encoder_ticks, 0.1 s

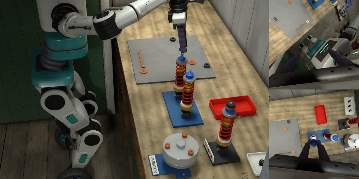R joints 130 57 -113 84 -77 96 -137, 510 -401 282, 16 -6 -98, -33 -94 0, 30. L joints 144 35 -96 88 -20 104 -145, 276 92 466, -28 -31 -91, -51 -76 42, 128. Torso joints 345. Base. Camera 76 -1685 1124, 14 77 -62, 98 -18 -1
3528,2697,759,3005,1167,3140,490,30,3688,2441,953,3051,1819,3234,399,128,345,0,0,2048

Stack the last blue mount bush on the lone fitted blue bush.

3524,2701,758,3009,1165,3135,492,1,3688,2441,953,3050,1819,3234,399,128,345,0,0,2048
